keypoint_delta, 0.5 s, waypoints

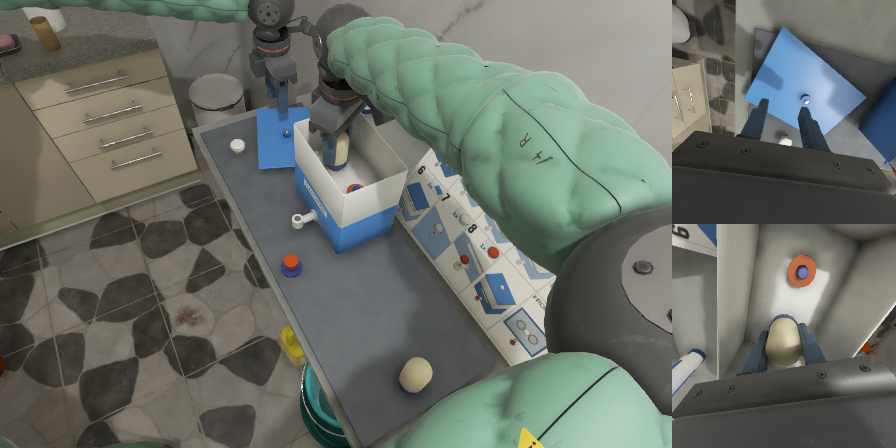R 29 522 519, 0 100 0, -52 0 -85, 38. L -94 577 715, 0 100 0, 48 0 -88, 42. Camera 664, 4 82 57, 100 -5 0

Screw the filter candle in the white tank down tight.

R500500500467500519534500480 L500500500500500500500500500
